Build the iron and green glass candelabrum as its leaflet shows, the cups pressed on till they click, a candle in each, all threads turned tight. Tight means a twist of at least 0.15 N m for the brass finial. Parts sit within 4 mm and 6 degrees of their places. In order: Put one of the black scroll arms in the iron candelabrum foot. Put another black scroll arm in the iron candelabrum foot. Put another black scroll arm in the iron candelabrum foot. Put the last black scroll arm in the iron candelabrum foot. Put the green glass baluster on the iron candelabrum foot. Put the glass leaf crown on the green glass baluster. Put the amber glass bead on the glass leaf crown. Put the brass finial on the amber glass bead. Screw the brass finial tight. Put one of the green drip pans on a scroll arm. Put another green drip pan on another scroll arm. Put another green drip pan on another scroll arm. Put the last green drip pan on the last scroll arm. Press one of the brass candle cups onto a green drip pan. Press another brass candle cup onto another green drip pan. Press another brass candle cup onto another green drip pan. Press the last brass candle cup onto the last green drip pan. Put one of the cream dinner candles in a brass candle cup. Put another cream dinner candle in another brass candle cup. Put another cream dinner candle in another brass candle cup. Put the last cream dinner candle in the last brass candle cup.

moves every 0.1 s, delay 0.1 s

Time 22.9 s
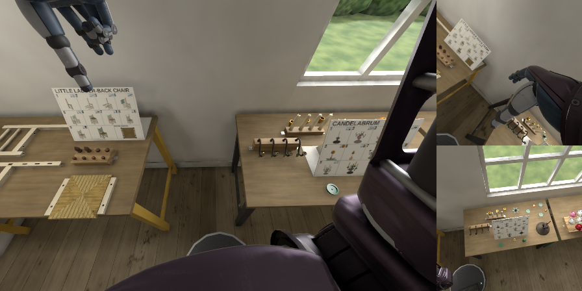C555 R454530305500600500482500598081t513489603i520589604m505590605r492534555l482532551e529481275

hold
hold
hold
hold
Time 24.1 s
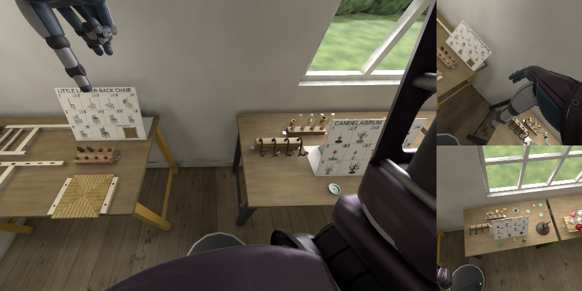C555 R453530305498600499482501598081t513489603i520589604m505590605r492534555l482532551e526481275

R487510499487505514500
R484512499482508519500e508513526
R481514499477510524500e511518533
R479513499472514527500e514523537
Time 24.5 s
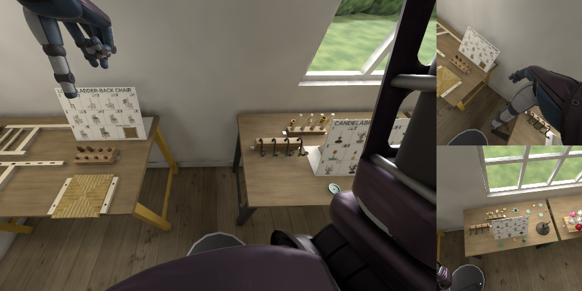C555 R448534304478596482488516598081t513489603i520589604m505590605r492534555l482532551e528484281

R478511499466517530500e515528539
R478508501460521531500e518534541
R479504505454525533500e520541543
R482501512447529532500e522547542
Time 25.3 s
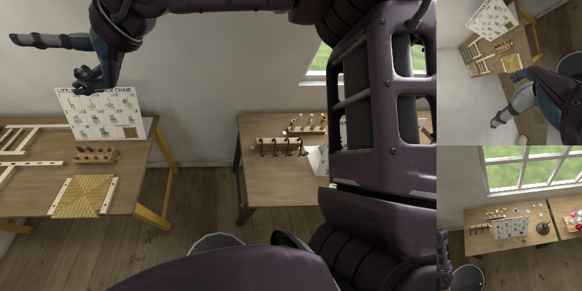C555 R433534313406494467487597522081t513489603i520589604m505590605r492534555l482532551e542513310

R522519559423535527500e532573517
R532531565419535527500e534576509
R542544567419534528500
R552557565420534529500
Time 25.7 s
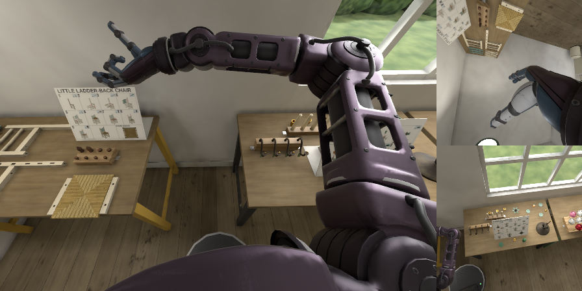C555 R443541338416463540445564446081t513489603i520589604m505590605r492534555l482532551e555540317

R561570560422534531500e539568482
R568579551426534532500e537560476
R576586543431536534500e537553470
R586594538433540535500e536546466
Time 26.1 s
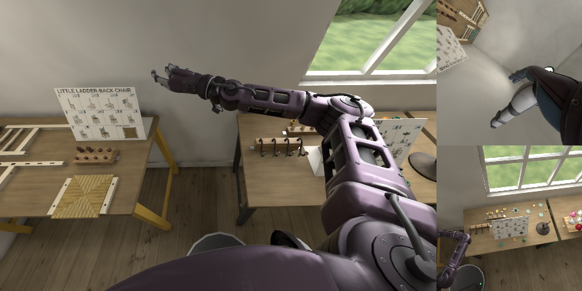C555 R468570362456508589412474459081t513489603i520589604m505590605r492534555l482532551e569565311

R597599532439545534500e534538463
R607603523443550534500e532531462
R611599509452552531500e530522463
R610591494460553526500
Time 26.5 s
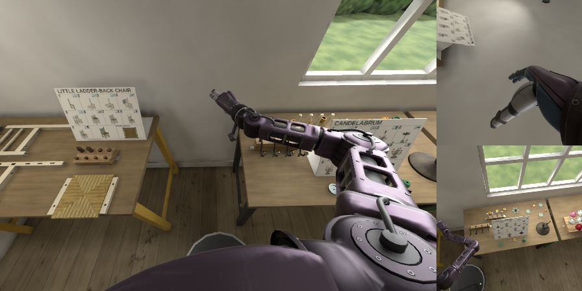C555 R507609373490566575438437547081t513489603i520589604m505590605r492534555l482532551e582581298

R606581481467552521500
R598570471474549517500
R585556466481543513500e518502475
R573543466486538509500
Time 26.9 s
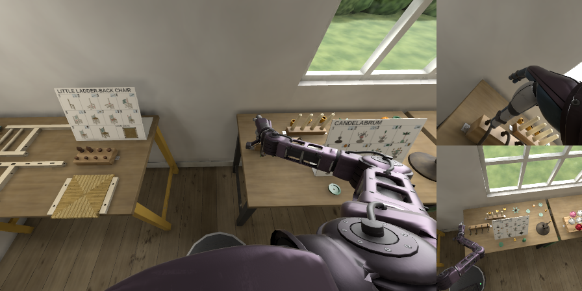C555 R547640365506591542503458591081t513489603i520589604m505590605r492534555l482532551e591586284

R561532468489532505500
R547523473492525503500
R533515480495518501500
R519509488497511500500
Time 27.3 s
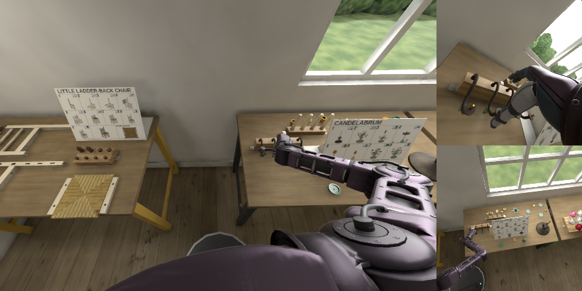C555 R569653353511596526542472586081t513489603i520589604m505590605r492534555l482532551e596586277

R507503495
hold
R499499500
hold
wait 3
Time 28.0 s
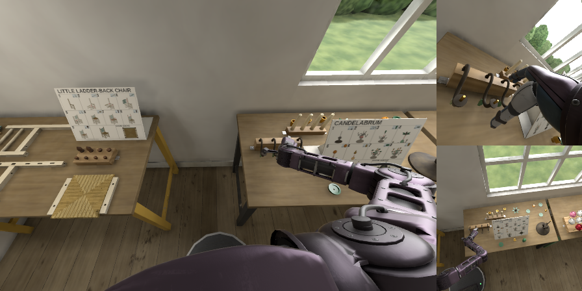C555 R573654350513596523547473584081t513489603i520589604m505590605r492534555l482532551e597585276

R498499499
hold
R498499499
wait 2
Rt500511501i500485501m500488500
hold
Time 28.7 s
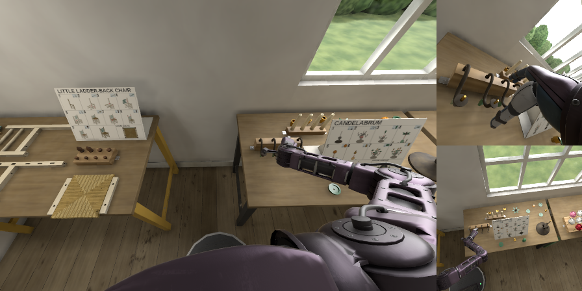C555 R573654350513596523547473584081t513490603i520588604m505589605r492534555l482532551e597585276

Rt500514501i500488500m500488500
Rt500512500i500490500m500488500
Rt500512500i500489500m500488500
Rt500510500i500495500m500489500
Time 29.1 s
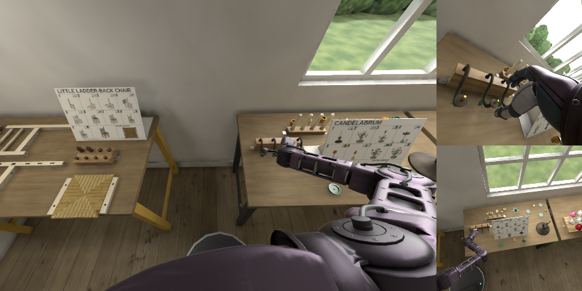C555 R573654350513596523547473584052t513507605i520570606m505572605r492534555l482532551e597585276

Rt500504500i500496500m500495500
Rt500503500m500497500
Rt500503499i500496499m500498499l501501499
Rt501512498i499493499m500493498r500500498l501501498
Rt500501500i500501500m500499500r500499500l500501500
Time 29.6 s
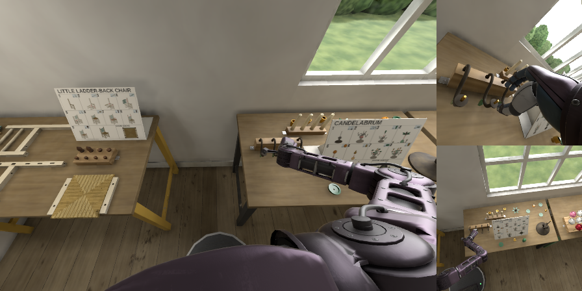C555 R573654350513596523547473584037t513514605i520563605m505564605r492534555l482532550e597585276

Ri500502501m500502501r500500501l500500501
Rr500500501
hold
hold
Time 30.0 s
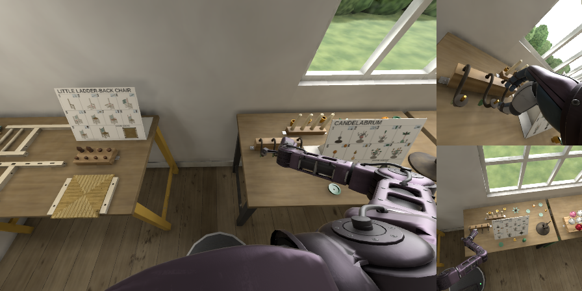C555 R573654350513596523547473584035t513516604i520563606m505564605r492534556l482533550e597585276

R499509501
R499519502
R499528502
R500530502
R500527500
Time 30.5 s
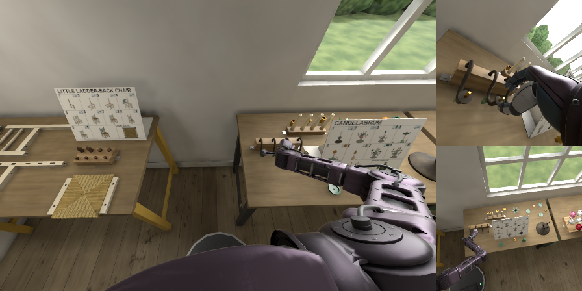C555 R573660351513596523547473584036t513515604i520563606m505564605r492534556l482533550e594589277

R499520499500499500500
R499510499
hold
R499500499
